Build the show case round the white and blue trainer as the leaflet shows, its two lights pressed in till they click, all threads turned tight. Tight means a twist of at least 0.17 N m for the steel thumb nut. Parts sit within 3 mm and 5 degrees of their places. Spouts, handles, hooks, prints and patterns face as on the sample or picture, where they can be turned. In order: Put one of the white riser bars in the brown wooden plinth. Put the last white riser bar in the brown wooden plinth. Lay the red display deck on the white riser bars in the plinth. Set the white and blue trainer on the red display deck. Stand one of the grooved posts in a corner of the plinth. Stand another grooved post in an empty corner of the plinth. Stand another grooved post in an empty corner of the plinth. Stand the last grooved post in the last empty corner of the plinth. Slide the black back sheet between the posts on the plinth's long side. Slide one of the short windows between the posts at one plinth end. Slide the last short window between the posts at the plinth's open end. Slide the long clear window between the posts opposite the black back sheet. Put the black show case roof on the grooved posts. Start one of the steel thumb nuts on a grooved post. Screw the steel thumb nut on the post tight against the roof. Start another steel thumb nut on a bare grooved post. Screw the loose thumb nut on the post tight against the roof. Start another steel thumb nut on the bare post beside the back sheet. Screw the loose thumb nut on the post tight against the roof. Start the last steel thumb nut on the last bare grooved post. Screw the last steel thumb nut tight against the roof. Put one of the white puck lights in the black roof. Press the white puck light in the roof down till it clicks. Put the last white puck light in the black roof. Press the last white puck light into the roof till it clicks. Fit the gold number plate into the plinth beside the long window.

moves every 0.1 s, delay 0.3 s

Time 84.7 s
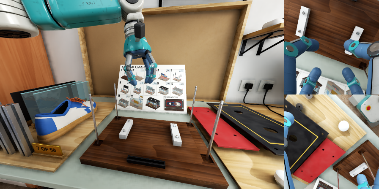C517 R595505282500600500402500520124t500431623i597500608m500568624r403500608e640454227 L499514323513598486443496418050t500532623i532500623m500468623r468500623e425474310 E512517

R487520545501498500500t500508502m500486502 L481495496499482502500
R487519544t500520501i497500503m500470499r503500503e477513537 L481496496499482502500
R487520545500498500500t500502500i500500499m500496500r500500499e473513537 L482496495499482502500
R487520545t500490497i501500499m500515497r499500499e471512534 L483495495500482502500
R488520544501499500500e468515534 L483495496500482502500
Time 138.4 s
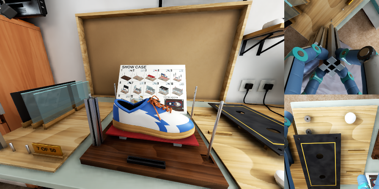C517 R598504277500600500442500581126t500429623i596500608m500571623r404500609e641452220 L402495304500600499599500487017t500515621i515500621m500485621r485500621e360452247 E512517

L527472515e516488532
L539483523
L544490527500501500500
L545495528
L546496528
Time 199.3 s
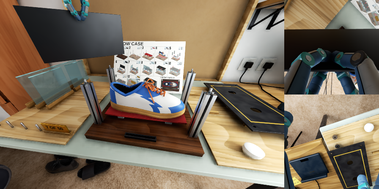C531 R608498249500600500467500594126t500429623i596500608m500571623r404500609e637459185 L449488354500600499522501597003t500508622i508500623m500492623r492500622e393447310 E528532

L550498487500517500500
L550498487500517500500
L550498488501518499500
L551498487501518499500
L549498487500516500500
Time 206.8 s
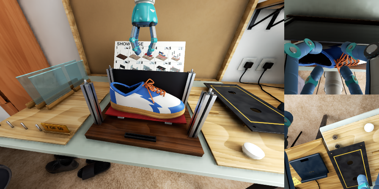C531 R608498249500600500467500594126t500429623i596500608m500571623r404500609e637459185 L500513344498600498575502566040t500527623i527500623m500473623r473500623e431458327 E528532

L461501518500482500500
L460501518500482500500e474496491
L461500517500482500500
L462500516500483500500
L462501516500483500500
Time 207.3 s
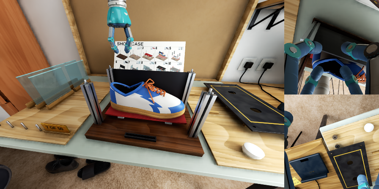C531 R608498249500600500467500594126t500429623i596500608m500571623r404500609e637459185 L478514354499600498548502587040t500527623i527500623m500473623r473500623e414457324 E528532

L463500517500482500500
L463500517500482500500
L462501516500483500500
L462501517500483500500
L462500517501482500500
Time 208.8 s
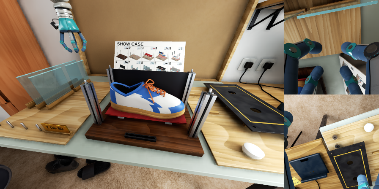C531 R608498249500600500467500594126t500429623i596500608m500571623r404500609e637459185 L414517384502600499451502587040t500527623i527500623m500473623r473500623e394460315 E528532

L496520501
L499510500
hold
L500499499
hold
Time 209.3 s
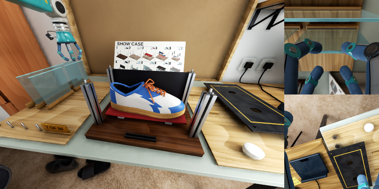C531 R608498249500600500467500594126t500429623i596500608m500571623r404500609e638459185 L403530388502600499438502578040t500527623i527500623m500473623r473500623e397467317 E528532

L499500499t500496500i497500500m500504500r504500500
L499507499500500499500i496500500r505500500
L500514499t500496500m500504500r505500500
L500516499t500496500i496500500m500504500r505500500
L500514499t500496500i496500500m500504500
L500507499t500498499i497500499m500503499r504500499
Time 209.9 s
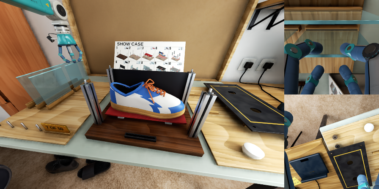C531 R608498249500600500467500594126t500429623i596500608m500571623r404500609e637459185 L403532388503600499438503579035t500524623i525500623m500476623r476500623e397468318 E528532

Lt500491497i487500495m500513495r514500494
L500499499t500498499i497500499m500503499r504500498
Lt500494498i491500497m500509496r509500496
Lt500499502i501500503m500499503r499500503
Li501500503m500499503
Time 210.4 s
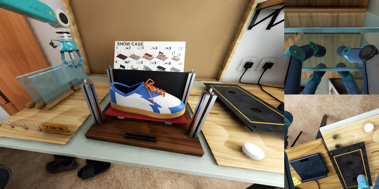C531 R608498249500600500467500594126t500429623i596500608m500571623r404500609e637459185 L403538388503600499438503579022t500518622i518500621m500482622r484500622e397471318 E528532

Lt500499502i500500503m500499503r499500503
Lt500496501i497500501m500503501r503500501
Lt500495500i495500500m500505500r504500500
Lt500495500i494500500m500505500r505500500
Lt500499500i494500500m500506500r501500500
Lt500498499i497500499m500503499r503500499
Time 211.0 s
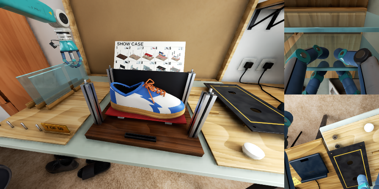C531 R608498249500600500467500594126t500429623i596500608m500571623r404500609e637459185 L404538388503600499438503579013t500513623i514500624m500486623r488500623e397471318 E528532

Lt500489494i486500491m500515491r515500491
Lt500481488i475500482m500525482r526500482
Lt500478484i471500476m500529476r530500476
Lm500528477
Lt500480486
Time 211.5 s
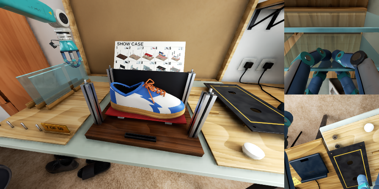C531 R608498249500600500467500594126t500429623i596500608m500571623r404500609e638459185 L403538388503600499438503579004t500509623i509500623m500491623r491500623e397471318 E528532

Li472500478
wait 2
Re500501500 L500487499e499491499
L500474499
L500462500
L499455500
L499453499
L499453499
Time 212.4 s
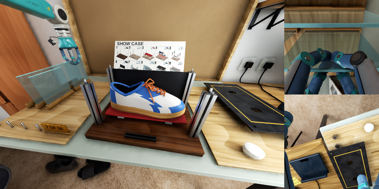C531 R608498249500600500467500594126t500429623i596500608m500571623r404500609e638459185 L404533388503600499438503579003t500508622i508500622m500492622r492500622e397467317 E528532

L500453499
L501454499
L502454498
L506456496
L518464489
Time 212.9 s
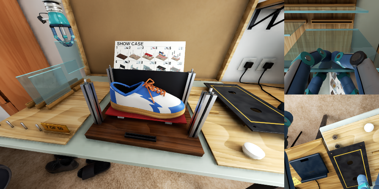C531 R608497249500600500467500594126t500429623i596500608m500571623r404500609e638459185 L403509388503600499438503579003t500508622i508500622m500492622r492500622e398458316 E528532

L532473483
L541485478
L547494475
L548498474
L548499474e499494497
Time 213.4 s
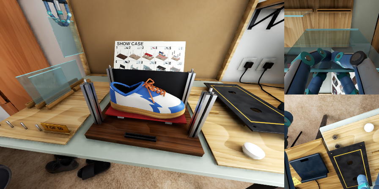C531 R608498249500600500467500594126t500429623i596500608m500571623r404500609e638459185 L412488384503600499438502579003t500508622i508500622m500492622r492500622e398450315 E528532

L549499474500501500500
L550498474
L550499474
L549499474
L549498474
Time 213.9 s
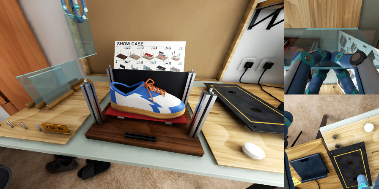C531 R608498249500600500467500594126t500429623i596500608m500571623r404500609e638459185 L438487370502600499439502579002t500508622i508500622m500492622r492500622e396447313 E528532

L548498474500501500500
L548499474e524494509
L548499474
L549498474
L549499474
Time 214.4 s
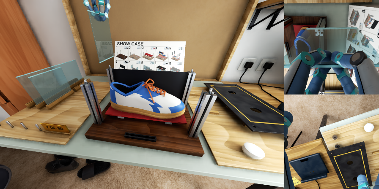C531 R608498249500600500467500594126t500429623i596500608m500571623r404500609e638459185 L463488358502600499439501579002t500508622i508500622m500492622r492500622e406445317 E528532

L548499474
L548498474500501500500
L548498474
L548498474
L549499474500500500500
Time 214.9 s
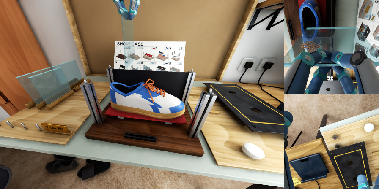C531 R608498249500600500467500594126t500429623i596500608m500571623r404500609e637459185 L493488342501600499440501580002t500508622i508500622m500492622r492500622e423443322 E528532

L548499474
L548499473500501501500
L548498473
L546499475
L542500477
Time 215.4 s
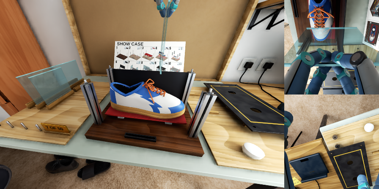C531 R608498249500600500467500594126t500429623i596500608m500571623r404500609e637459185 L520488329500600499440501580002t500508622i508500622m500492622r492500622e448442322 E528532

L529505484
L515510491t500481487m499528477
L505508496i472501477m499528477
Li472501477m499528477r528501477
Li472501477m499528477r528501477
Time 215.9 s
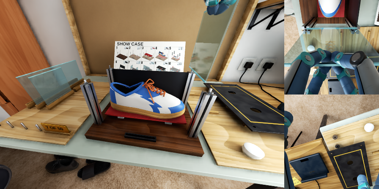C531 R608498249500600500467500594126t500429623i596500608m500571623r404500609e637459185 L543489317499600499441500581002t500508622i508500622m500492622r492500622e471442315 E528532

Li472501477m499528477r528501477
L499498500i472501477m499528477r528501477
L500497502498501499500i472501477m499528477r528501477
L500495504497501499500i472501477m499528477r528501477
L499495505496501499500i472501477m498528477r528501477
L499496504496501500500i472501477m498528477r528501477
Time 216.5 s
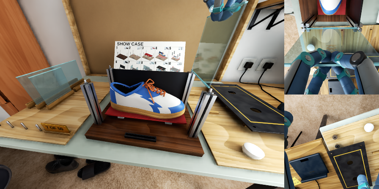C531 R608498249500600500467500594126t500429623i596500608m500571623r404500609e637459185 L545492316500600499441500581002t500508622i508500622m500492622r492500622e473443315 E528532

L500501502498501500500i472501477m498528477r528501477
L500504499i472501477m498528477r528501477
L499503499i472501477m498528477r528501477
Li472501477m498528477r528501477
Li472501477m498528477r528501477
